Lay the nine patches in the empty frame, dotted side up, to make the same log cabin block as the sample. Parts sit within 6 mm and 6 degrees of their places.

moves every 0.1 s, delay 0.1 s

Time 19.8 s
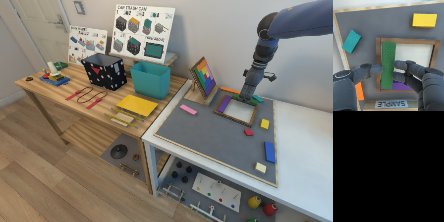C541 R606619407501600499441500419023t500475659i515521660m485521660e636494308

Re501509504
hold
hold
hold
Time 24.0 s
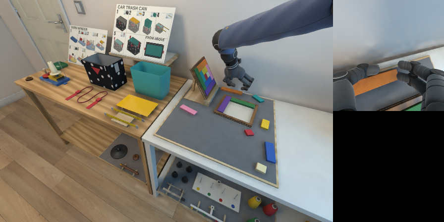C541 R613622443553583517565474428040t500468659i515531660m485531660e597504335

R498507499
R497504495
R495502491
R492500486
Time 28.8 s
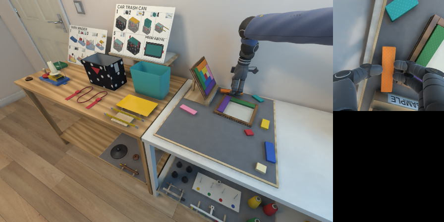C542 R602624433500600500476500403024t500475659i515521660m485521660e622514327

R505480446499463500500i500495499m500496499
R506490441499459501500t500506497m500495498
R506497439499458501500e535478459
R505501440499458501500t500507497i500494498m500494498e531481461
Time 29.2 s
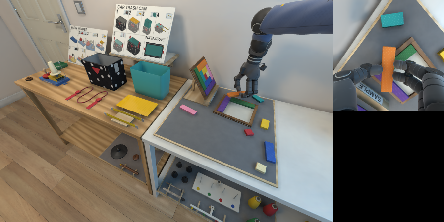C541 R604616414500600500524500403023t500475659i515521661m485521660e636502312

R504504447499459501500e526486467
R503507457499462502500t500508496i500493497m500493497e520492474
R502510471499473501500
R501511485499486501500
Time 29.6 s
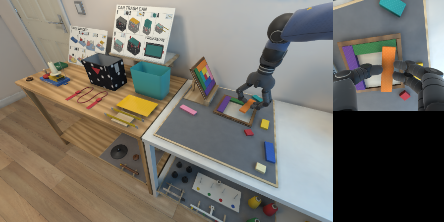C541 R605618392499600500573501432023t500475659i515520661m485520660e647494297

R500507495499495500500
R499503498
hold
hold
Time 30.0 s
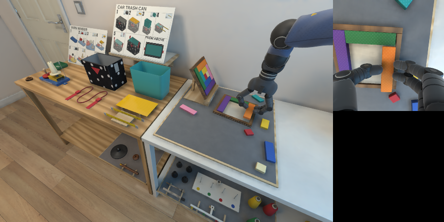C541 R606621388499600499582500442023t500475659i515520661m485520660e649495295

hold
hold
R498501500499499501500
R498503499498499501500
R498505499498499500500
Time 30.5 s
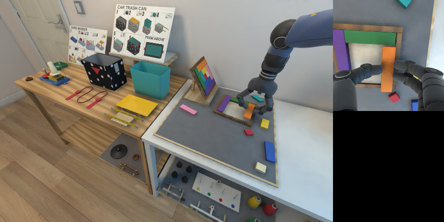C541 R606622388498600499582501442023t500475659i515520661m485520660e649495296

R499506499
R500504500
R501502500
R501502500501500499500
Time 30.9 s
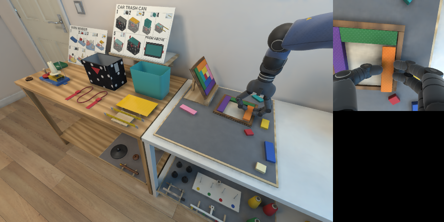C541 R606624388498600497582500443023t500475659i515520661m485520660e648496297

R500504499502500499500e508511499
R500503499502500499500e508511499
Re504507500
R499499499
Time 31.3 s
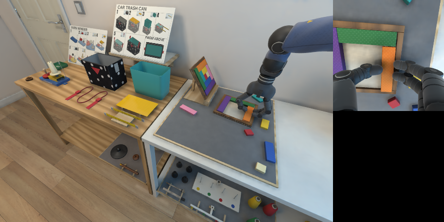C541 R606626388499600499582500443023t500475659i515520661m485520660e650499297

hold
Rt500507497i500495498m500495497
Rt500502499i500498499m500498499
R499500499t500499500i500501500m500501500
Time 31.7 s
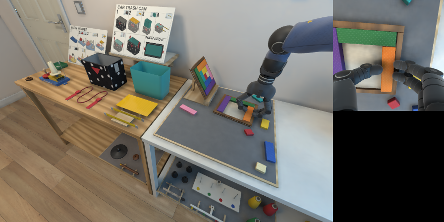C541 R606626388499600499582500443023t500475659i515520661m485520660e650499297

Rt500498500i500502500m500502500
R498498500500501500500t500496500i500504500m500504500
R494492500500502500500t500495500i500505500m500505500
R487485499501505500500t500494500i500509500m500509500
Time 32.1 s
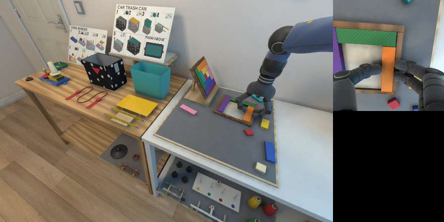C541 R606626388499600499582500442028t500472659i515523660m485523660e650499297

R471481498502511500500m500507500
R456482496503517501500t500498500
R445485496502520501500
R441488496502522501500e485500516
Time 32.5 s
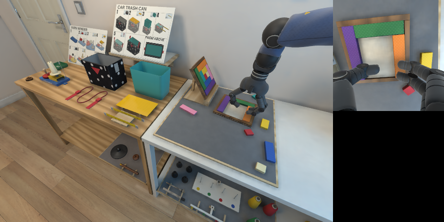C541 R593619387499600502570503428040t500467659i515530661m485530660e649497297

R439489496502523501500e481499519
R439489495501523501500e479500521
R440489496500523501500e474500524
R440490498500524501500
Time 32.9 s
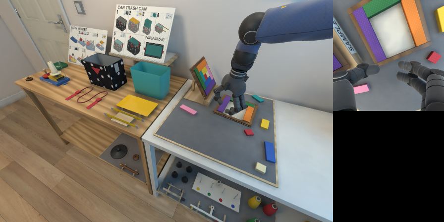C541 R568615386499600505542505410041t500467659i515531661m485530660e641496305

R440494502500525500500
R442499505500526499500
R446505511500528499500e453500531
R450510516500530499500e449496528
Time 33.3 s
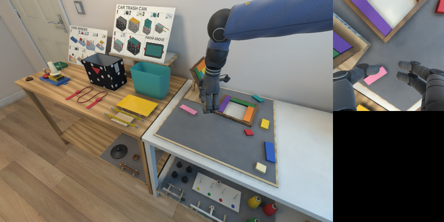C541 R544614388501600505507505400041t500467659i515531661m485531660e626497317

R456514519500532500500e454507528
R463518521500534501500e465521528
R475517519500534502500e477524522
R486515515499531503500e485512512
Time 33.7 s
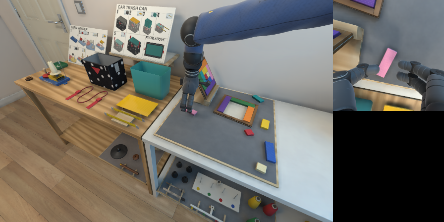C541 R527621396503600503460504409041t500467659i515531661m485531660e607499329

R496511509499523503500e494507505
R500507504499515502500e502509503
R501504501500508502500e505509502
Re503505501
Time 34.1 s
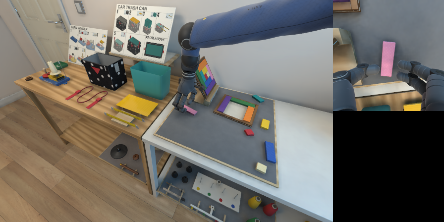C541 R526625400500600500434500425041t500467659i515531661m485531660e603503333

R499500500
hold
R499499499
hold
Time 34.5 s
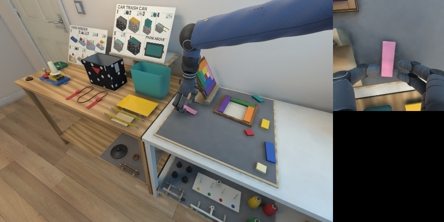C541 R526626400500600500433500426041t500467659i515531661m485531660e604504333

hold
hold
R499503501t500508500i500494500m500495500
R499506502499501499500
R499506501m500495500
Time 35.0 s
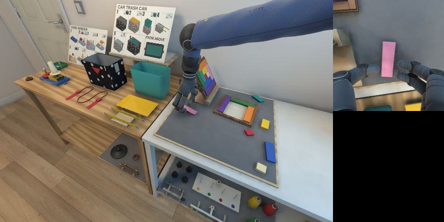C541 R526626400500600500433500426039t500469659i515530661m485530660e604504333

Ri500494500m500495500
R499500499i500494500m500495500
Rt500501500i500494500m500495500
Rt500498499i500499499m500495499
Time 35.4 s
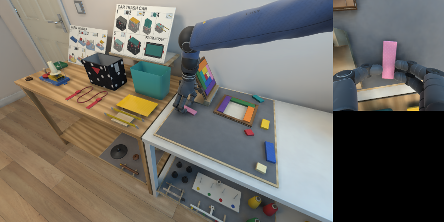C541 R526628400500600499433500426026t500475659i515524661m485524660e603505333

Rt500500499i500498499m500499499
Rt500502498i500498498m500499499
Ri500498499
R499498499t500504499i500497499m500498500
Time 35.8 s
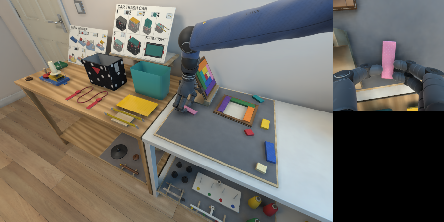C541 R526628401500600499433500426024t500474658i515521660m485521660e603505334

R500493496501499500500
R503487491502499500500
R514481483505497500500t500504499i500495499m500497499
R526478477506496499500t500505498i500495498
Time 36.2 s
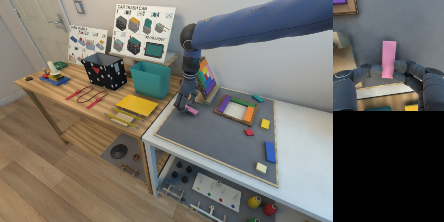C541 R526626399500600501433501426024t500475659i515521660m485521660e605504332

R541478477505495499500i500494498m500496498
R550481483502495499500t500507497m500495498e540485470
R557487490498496499500e536489472
R559493494496498499500i500493497
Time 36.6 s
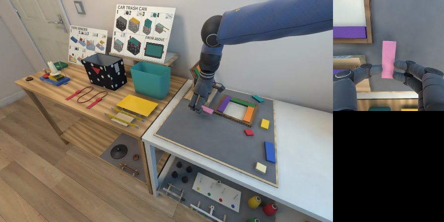C541 R542618391501600508438507422023t500475659i515521660m485521660e622497320

R559498496496498499500t500508496m500494498
R558501496496498500500
R551504497497498500500e526506482
R543508497497499500500e520506486
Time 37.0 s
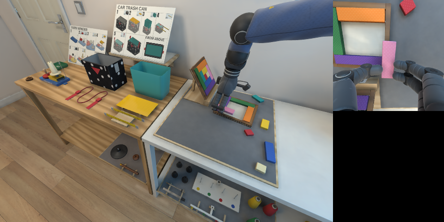C541 R570617388500600503442502419023t500475659i515521661m485521661e636496309

R527510499498499500500e513507493
R515510500
R505506500
R501502499
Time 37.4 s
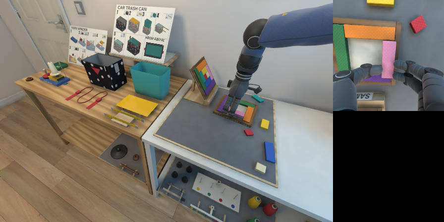C541 R580621388500600500443500418023t500475659i515521661m485521661e642499305

hold
hold
hold
R499501501
R500504502499500501500
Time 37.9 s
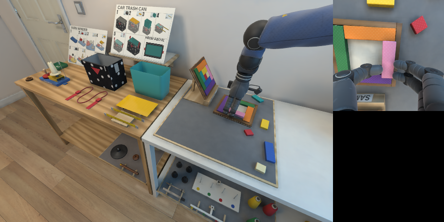C541 R581622387500600500443500418023t500475659i515521661m485521661e642499305

R499507501
R499509500
R498507499
R498505498
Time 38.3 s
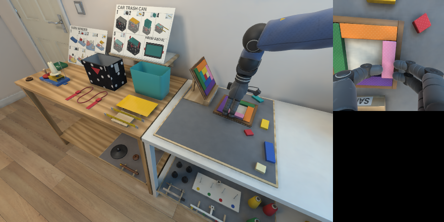C541 R581625388499600499443499418023t500475659i515521661m485521661e642501306

hold
Ri500492496
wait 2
R499499499t500504498i500496498m500497499
R499500499t500501500i500499500m500499500
Rt500498500i500502500m500502500
R499498499t500497500i500503500m500503500
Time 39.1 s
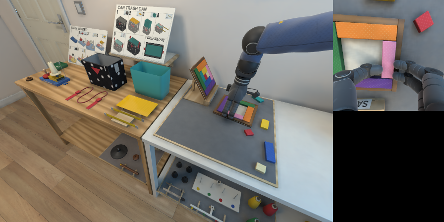C541 R581627388499600500443499418023t500475659i515521660m485521661e643502307

R500488497500502500500t500495500i500505500m500505500
R502476493500505500500t500492500i500509500m500509500
R509471476500514500500t500495500e516488476
R516475458500525499500t500498499e528491464
